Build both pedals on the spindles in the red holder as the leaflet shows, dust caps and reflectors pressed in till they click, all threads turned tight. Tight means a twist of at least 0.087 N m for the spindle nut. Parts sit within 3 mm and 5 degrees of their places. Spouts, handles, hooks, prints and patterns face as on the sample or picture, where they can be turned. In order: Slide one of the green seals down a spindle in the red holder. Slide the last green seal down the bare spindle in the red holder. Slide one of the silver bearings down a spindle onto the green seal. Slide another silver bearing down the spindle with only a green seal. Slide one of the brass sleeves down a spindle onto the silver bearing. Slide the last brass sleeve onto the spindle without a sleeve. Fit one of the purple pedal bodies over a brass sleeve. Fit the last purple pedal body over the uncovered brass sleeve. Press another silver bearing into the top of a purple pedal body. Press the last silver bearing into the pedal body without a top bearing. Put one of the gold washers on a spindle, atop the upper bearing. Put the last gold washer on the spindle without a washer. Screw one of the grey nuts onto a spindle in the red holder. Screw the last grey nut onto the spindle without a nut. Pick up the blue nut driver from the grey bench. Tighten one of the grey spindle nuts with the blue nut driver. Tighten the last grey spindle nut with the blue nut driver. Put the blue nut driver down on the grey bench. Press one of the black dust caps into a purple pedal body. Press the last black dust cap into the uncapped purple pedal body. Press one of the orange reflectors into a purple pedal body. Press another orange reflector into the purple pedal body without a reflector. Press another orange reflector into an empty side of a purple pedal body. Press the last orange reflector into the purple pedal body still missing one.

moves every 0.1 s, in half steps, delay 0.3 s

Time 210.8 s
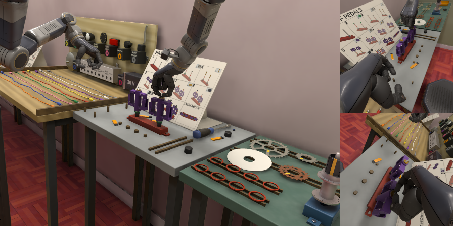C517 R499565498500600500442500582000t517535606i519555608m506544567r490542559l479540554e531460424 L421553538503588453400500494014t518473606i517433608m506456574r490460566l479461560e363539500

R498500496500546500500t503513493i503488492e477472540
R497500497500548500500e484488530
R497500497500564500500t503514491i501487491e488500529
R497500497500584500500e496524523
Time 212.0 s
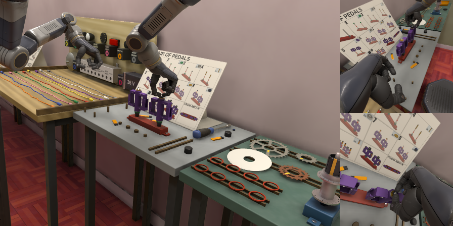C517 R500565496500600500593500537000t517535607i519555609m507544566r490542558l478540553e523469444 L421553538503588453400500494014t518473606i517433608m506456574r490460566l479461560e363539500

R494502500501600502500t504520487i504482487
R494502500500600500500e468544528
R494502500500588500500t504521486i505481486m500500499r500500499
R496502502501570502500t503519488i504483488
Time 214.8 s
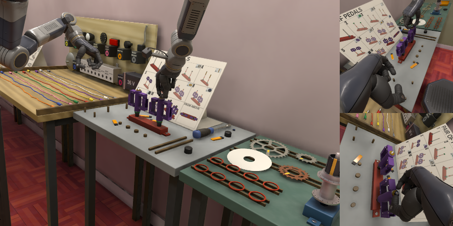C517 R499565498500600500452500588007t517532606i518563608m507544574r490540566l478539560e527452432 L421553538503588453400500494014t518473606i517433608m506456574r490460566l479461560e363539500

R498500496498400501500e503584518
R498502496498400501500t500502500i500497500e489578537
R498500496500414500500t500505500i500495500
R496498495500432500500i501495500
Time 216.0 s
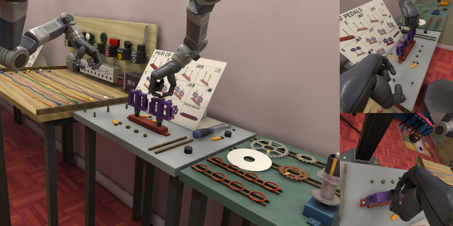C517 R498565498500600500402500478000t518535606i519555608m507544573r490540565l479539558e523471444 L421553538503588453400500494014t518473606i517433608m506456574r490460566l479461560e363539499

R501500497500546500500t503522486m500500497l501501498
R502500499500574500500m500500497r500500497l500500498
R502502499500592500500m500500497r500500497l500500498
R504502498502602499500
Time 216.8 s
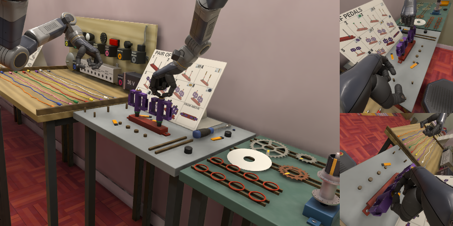C517 R499565498501600500422501562000t516535606i519555609m507544566r490540559l479540553e531465425 L421553538503588453400500494014t518473606i517433608m506456574r490460566l479461560e363538499

R499502498500574500500
R499500498500564500500e473468546
R499500498502570499500r499501499l500501499e484492530
R501500497500586500500e493516525
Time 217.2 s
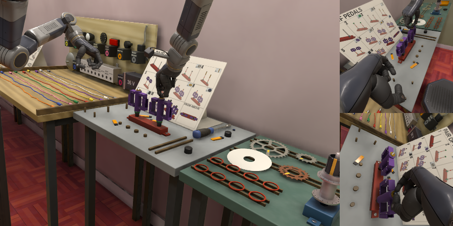C517 R499565498500600500477500597000t516535606i519555609m507545563r490542557l478541552e527451431 L421553538503588453400500494014t518473606i517433608m506456574r490460566l479461560e363538499

R500502496500598500500e507556512
R498502494497604499500e520600496
R496504495496596500500e509606507
R494504496498578501500t508523483r500501500
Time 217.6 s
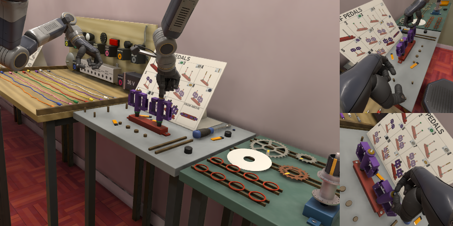C517 R500565497500600502538499593000t514535607i519555609m507545563r490542556l478542551e526455434 L421553538503588453400500494014t518473606i517433608m506456574r490460566l479461560e363539500

R492502497500556500500
R492502497
R491502499498506501500e493502514
hold
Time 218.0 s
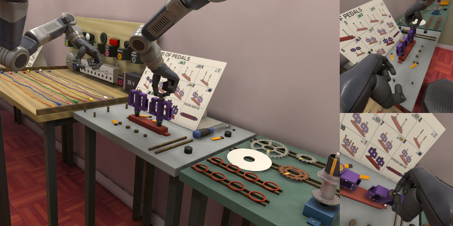C517 R500565496500600501583499556000t513535607i519554608m507545563r490543556l478542551e527472437 L421553538503588453400500494014t518473606i517433608m506456574r490460566l479461560e363539500

hold
R491500499500500500500t505513492i502488492 L497500499503500497500
Rt500501499i500499499 L497500499506500493500
R492500501t500498500i500501500 L497498497513500488500
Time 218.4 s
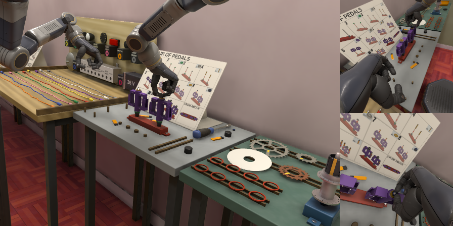C517 R500565496500600500584500554000t513536607i519554608m507545563r490543556l478542551e526472438 L421553538503588453400500494014t518473606i517433608m506456574r490460566l479461560e363539500

R492498501t499497500i498503500 L496498495517500484500
R495492498t500495500i499504500 L494498496520500481500
R498486494500498500500t501493500i499508499m500499502r500499502l500499501 L496498495521500478500
R505480485503494501500t502496500i499507499m500499506r500498503l500499502 L497498493520500481500
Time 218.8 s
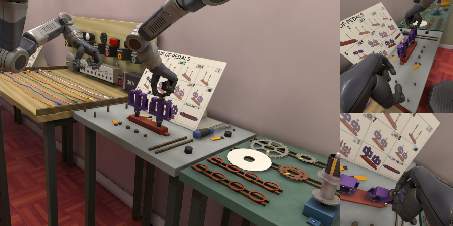C517 R500565497500600500584500554001t513534606i519556609m507545563r490543556l478542551e526472438 L421553538510591461401509494014t518473606i517433608m506456574r490460566l479461560e365541495

R509476475504488500500t503499500m500498507r500499503l501498505 L497498493519500484500
R515478462507480501500t503501500i500501500m500499507r500499506l501499503e521466446 L498498494514500486500
R516484450510474503500m499500505r500499505l501498505e525466425 L498500496509500490500
R520488442512470502500m499501504r500500504l501499504e522472411
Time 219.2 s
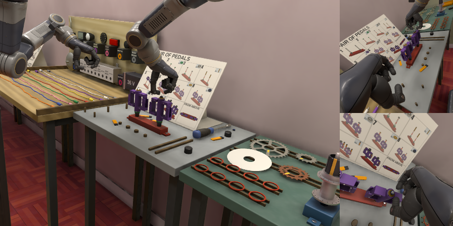C517 R500561494500600502582499558010t515529606i518564608m507543568r490541559l478541553e528468434 L421553538524594475403524496014t518473606i517433608m506456574r490460566l479461560e369544485

R520492438512468502500r500500502l501499504e521486388
R520492438512468502500r500500502e513500369
R520492438512468502500l500500501
R521492440512468502500
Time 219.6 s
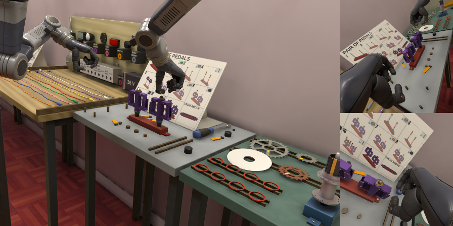C517 R504558483498600509567495574009t517530606i518564608m506543573r490541564l479539558e533462414 L421553538529594479404529497014t518473606i517433608m506456574r490460566l479461560e371544483

R521492440512468504500
R519492440512468504500
R520492438512468502500
R520494438512468502500
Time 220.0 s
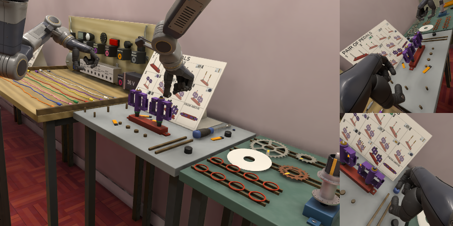C517 R509556470493598517547489587009t517530606i518564608m506544574r490541565l478539559e531460385 L421553537528594479404528497014t518473606i517433608m506456574r490460566l479461560e371544483

R521494440512468502500
R521492440512468504500
R519492440512468504500
R516494448510472503500e448538446
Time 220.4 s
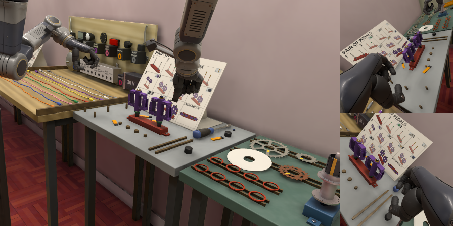C517 R513555457487596523525481595009t517530606i518564608m506544574r490541565l478539559e519463359 L421553537528594479404528497014t518473606i517433608m506456574r490460566l479461560e371544483

R512494456508476503500e460532467
R509496468505482502500e480514482
R504496479504488500500
hold
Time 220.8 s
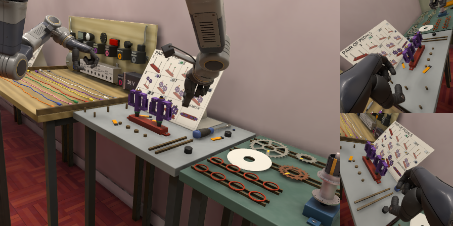C517 R517553445480594527505474596009t517530606i518564608m506544574r490541565l478539559e507471346 L421553537528594479404528497014t518473606i517433608m506456574r490460566l479461560e371544483

hold
hold
R497498499
hold
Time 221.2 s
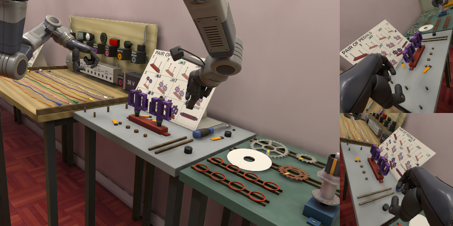C517 R518553443479594528500472596009t517530606i518564608m506544574r490541565l478539559e505472345 L421553537528594479404528497014t518473606i517433608m506456574r490460566l479461560e371544483

L497498499
R498498501e500502500 Le490510508
Re500504500 L498498501e487516512
Re497504499 Le489522515
Re497504497 Le489524515
Re495508498 L499498498e486528519
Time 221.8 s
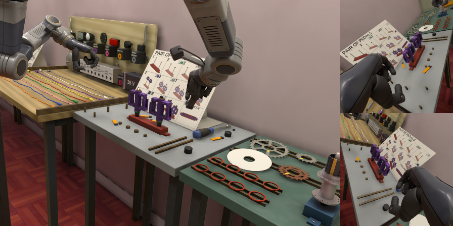C517 R518553443479594528500472596009t517530606i518564608m506544574r490541565l478539559e505472345 L421553537528594479404528497014t518473606i517433608m506456574r490460566l479461560e369546484

R499496498e495508498 Le485530521
Re493508499 Le484532524
Re493510499 Le485532526
Re493512499 Le485532528
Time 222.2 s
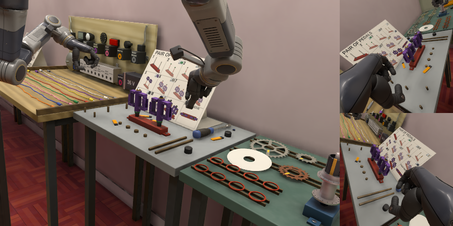C517 R518553443479594528500472596009t517530606i518564608m506544574r490541565l478539559e504473344 L421553538528594479404528497014t518473606i517433608m506456574r490460566l479461560e367552488

Re491512499 L497498499e485530528
R497500499e491512499 Le485528528
Re491512499 L497500499e486526525
Re494512500 Le489522522
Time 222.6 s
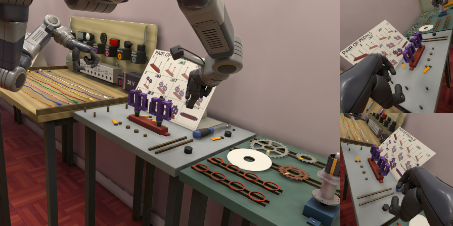C517 R518553443479594527500472596009t517530606i518564608m506544574r490541565l478539559e502475344 L421553537528594479404528497014t518473606i517433608m506456574r490460566l479461560e363559493

Re494510500 Le490516519
Re496508502 Le493512516
R497502499
hold
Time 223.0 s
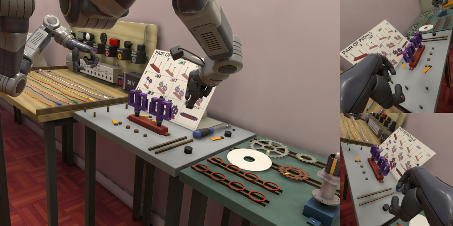C517 R518553443479594528500472596009t517530606i518564608m506544574r490541565l478539559e500478343 L421553537528594479404528497014t518473606i517433608m506456574r490460566l479461560e361563498

R499500498
hold
hold
R498500501
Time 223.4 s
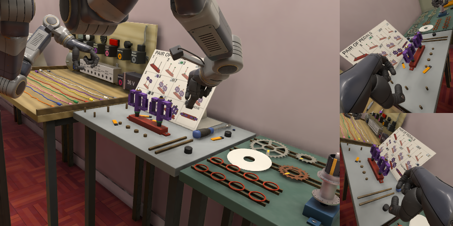C517 R518553443479594528500472596009t517530606i518564608m506544574r490541565l478539559e500478343 L421553537528594479404528497014t518473606i517433608m506456574r490460566l479461560e360564499

R504504509500502500500
R512510519498504501500
R524518533496508502500
R536524550494512500500
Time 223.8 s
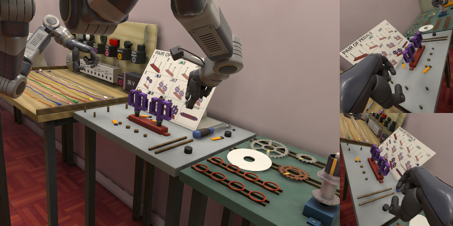C517 R519553444479594528501472596009t517530606i518564608m506544574r490541565l478539559e500478344 L421553537528594479404528497014t518473606i517433608m506456574r490460566l479461560e360564499

R545530564494516500500
R551536572492518501500
R553538576492520501500
R554538575491520499500 L497500499
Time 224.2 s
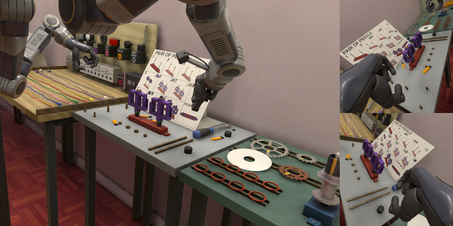C517 R527559454480595526509476597009t517530606i518564608m506544574r490541565l478539559e512479354 L421553537528594479404528497014t518473606i517433608m506456574r490460566l479461560e360564499

R554536575491520499500
R553536576492520501500
R553536576494520500500
R554536575493520499500
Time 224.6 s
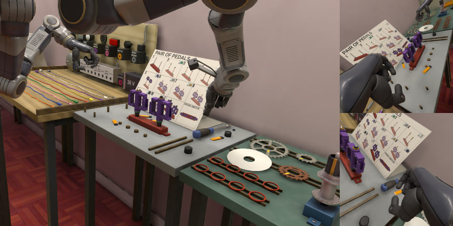C517 R539567471482596522524483596009t517530606i518564608m506544574r490541565l478539559e526479373 L421553538528594479404528497014t518473606i517433608m506456574r490460566l479461560e361564499

R554536575491520499500
R554536575491520499500
R554538575491520499500
R554538575492520501500e497532609
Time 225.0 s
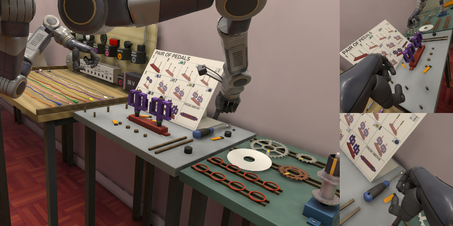C517 R551576487484597518538489592009t517530606i518564608m506544574r490541565l478539559e532481396 L421553538528594479404528497014t518473606i517433608m506456574r490460566l479461560e360564499

R554536575492518501500
R553536571492518501500
R549532566493518499500
R541528557495516498500
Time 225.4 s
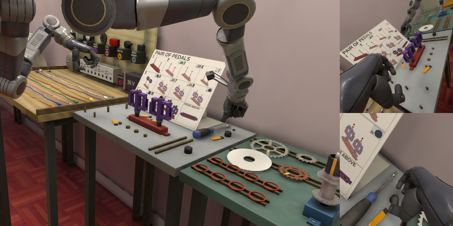C517 R564585504484598514551496586009t517530606i518564608m506544574r490541565l478539559e532487420 L421553538528594479404528497014t518473606i517433608m506456574r490460566l479461560e360565499

R529518538496510500500
R517512521497506499500
R507504508499504498500
hold
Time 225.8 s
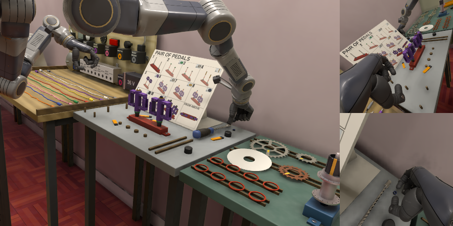C517 R573591517485598511559500580009t517530606i518564608m506544574r490541565l478539559e527498438 L421553538528594479404528497014t518473606i517433608m506456574r490460566l479461560e360565499

hold
hold
hold
R499500498
R499500498500496500500
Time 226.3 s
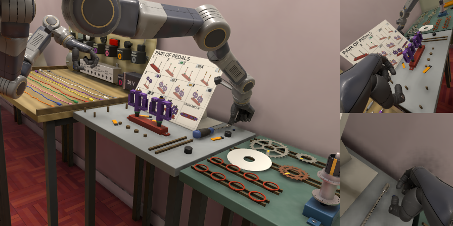C517 R574592518486598511561500579009t517530606i518564608m506544574r490541565l478539559e526500439 L421553538528594479404528497014t518473606i517433608m506456574r490460566l479461560e360565499

R499502498500490500500
R499506498500484500500e501540491
R498510496500476500500
R500514496500474500500
R499516498502478499500
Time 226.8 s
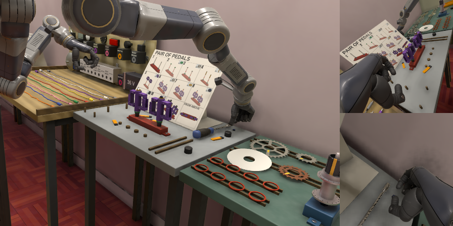C517 R574593519485598509555500584009t517530606i518564608m506544574r490541565l478539559e526505438 L421553538528594479404528497014t518473606i517433608m506456574r490460566l479461560e360565499

R496520495502486499500 L499500498
R495520493
R496514495t500505500i500495500
R497504497
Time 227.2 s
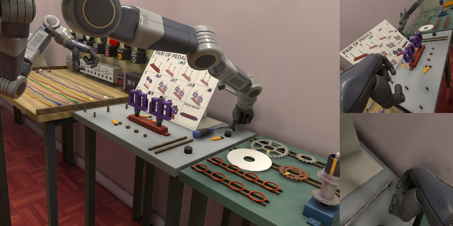C517 R574597518484598507541500591009t517530606i518564608m506544574r490541565l478539559e522515441 L421553538528594479404528497014t518473606i517433608m506456574r490460566l479461560e360565500

Ri500495500
R497498497i501495500
Ri501495500
Rt501501500i501495500
